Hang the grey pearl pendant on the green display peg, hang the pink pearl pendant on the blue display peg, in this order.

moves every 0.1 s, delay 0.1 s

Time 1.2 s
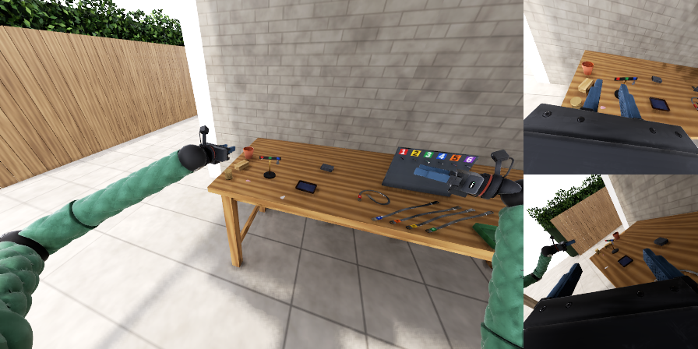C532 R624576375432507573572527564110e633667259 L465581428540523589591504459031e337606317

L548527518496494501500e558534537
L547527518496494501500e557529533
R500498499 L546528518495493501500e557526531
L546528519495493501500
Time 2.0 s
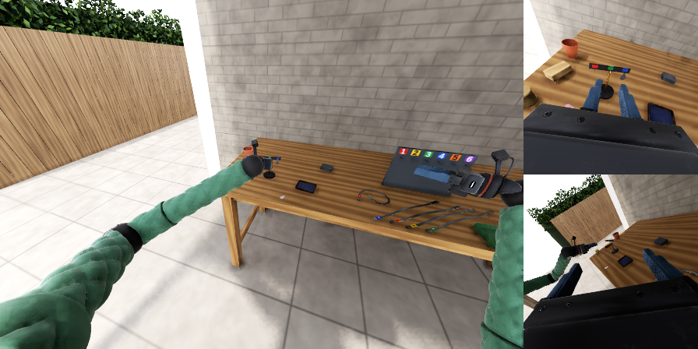C532 R624575375432507573572527564110e633667259 L500603444524534591597502474031e380627342

L532525523496493500500
L525522522496494500500
L516516520497496500500e534506507
L509511517498497500500e525504505
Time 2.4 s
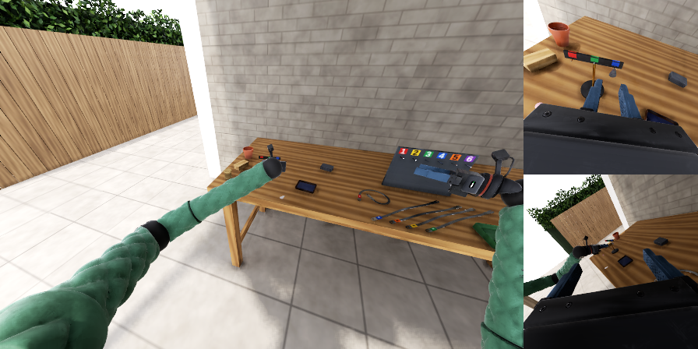C532 R623575375432507573572527564110e632667259 L515616455514541590599500484031e399630348

L504506511
L501501504
hold
hold
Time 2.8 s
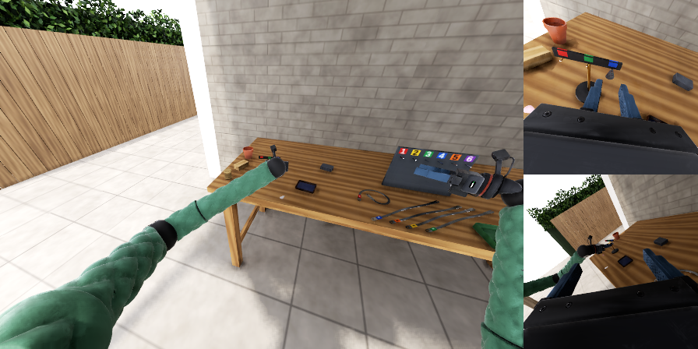C532 R623575375432507573572527564110e632667259 L517618459512542590599500486031e405631350

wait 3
L497497499
hold
hold
L499498499
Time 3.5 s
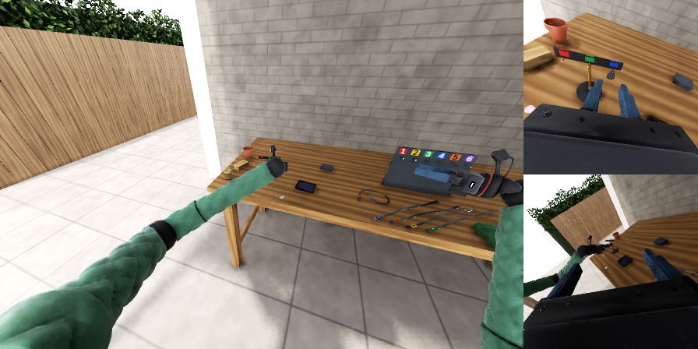C532 R623575375432507573572527564110e632667259 L517618459512542590599500486031e405631350

hold
L499498500500499500496
L500502506
L501505513
L501507517
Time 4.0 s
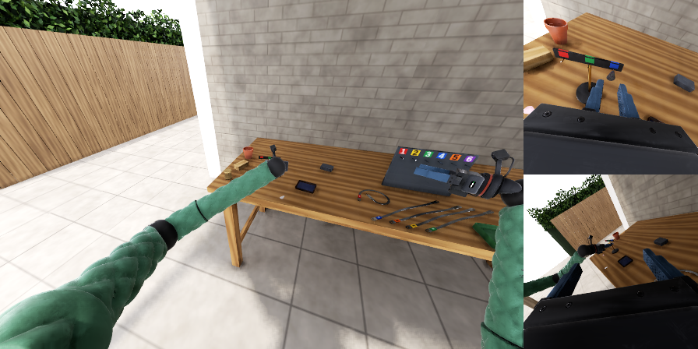C532 R623575375432507573572527564110e633667259 L517619461512542590599501487027e405631350

L501506515
L501505512
L501503509
L500500506
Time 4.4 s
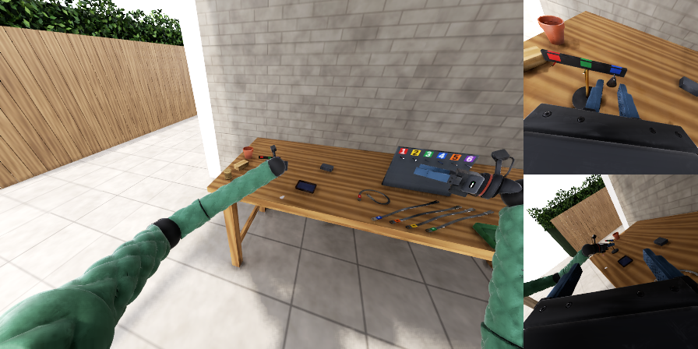C532 R623575375432507573572527564110e632667259 L518622467512542590599500487027e408630351

L499499502
hold
L499498499500500499493
L499498499
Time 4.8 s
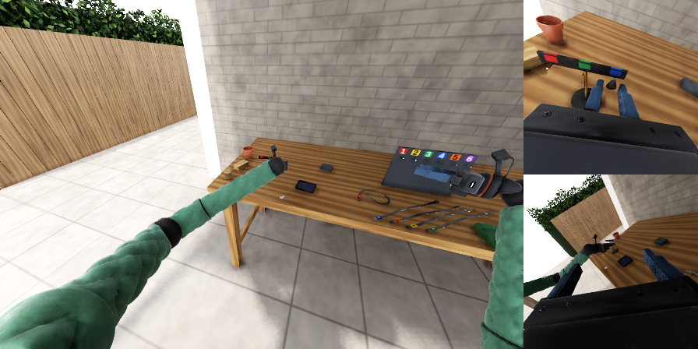C532 R623575375432507573572527564110e632667259 L518622468512542590599500487027e409630351

L499499499500500500500
hold
L499498499
L499498499500500500496
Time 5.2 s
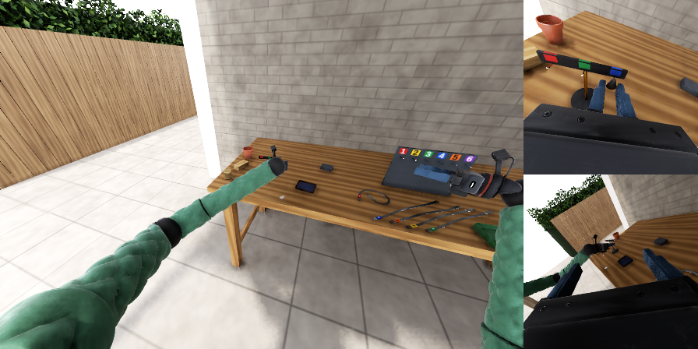C532 R623575375432507573572527564110e632667259 L518623468512542590599500487020e409630351

hold
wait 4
L500498499
hold
hold
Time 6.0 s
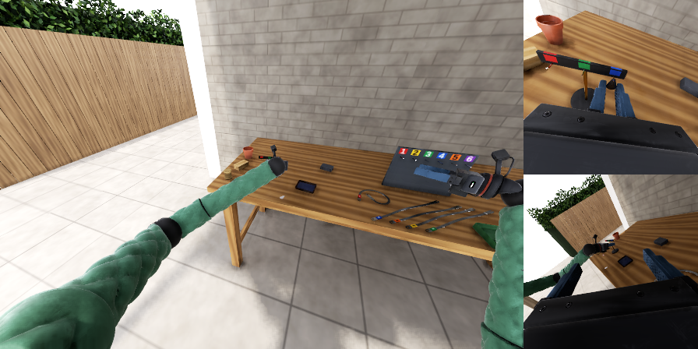C532 R623575375432507573572527564110e632667259 L518622468512542590599500487018e409630351

L499498499
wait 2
L499498498497500500500
L498498497493500501500
L498498497491500501500
L499498496491500501500
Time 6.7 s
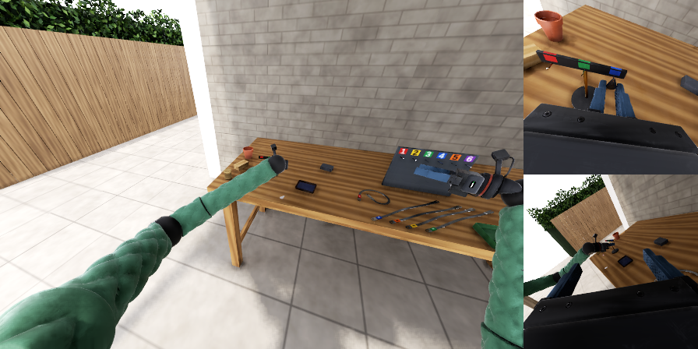C532 R623575375432507573572527564110e632667259 L518622467511548587599500487018e409629352

L499498496491500501500
L498498496491500501500
L498497496491500501500
L498498496491500501500
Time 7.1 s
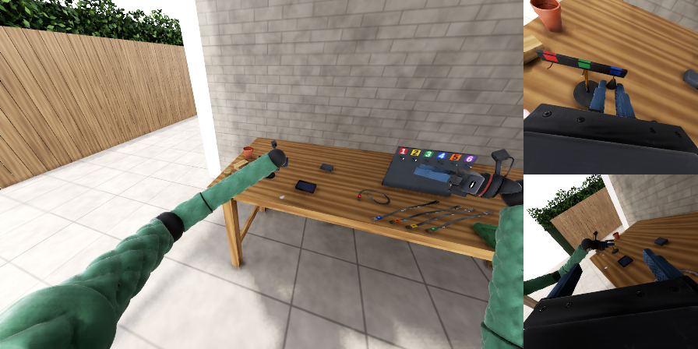C532 R623575375432507573572527564110e632667259 L518622466511558580599500487018e411625354

L499498496493500501500
L499497496494500501500
L499496495496500501500
L499496496496500501500
